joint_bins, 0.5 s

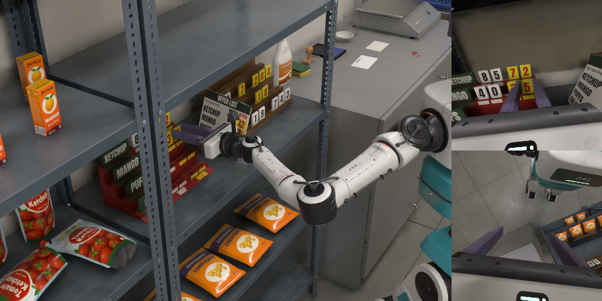R joints 161 29 -118 85 -32 109 -129, 334 -166 346, 0 0 -100, 0 100 0, 128. L joints 127 112 -131 104 -7 -31 -94, 492 710 120, 83 55 -8, 55 -83 0, 31. Torso joints 331. Base. Camera -1036 1142 1040, 79 -30 -53, -37 -93 -3

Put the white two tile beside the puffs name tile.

128 129 128 129 128 127 128 255 126 133 133 135 133 125 121 91 129 128 128 128
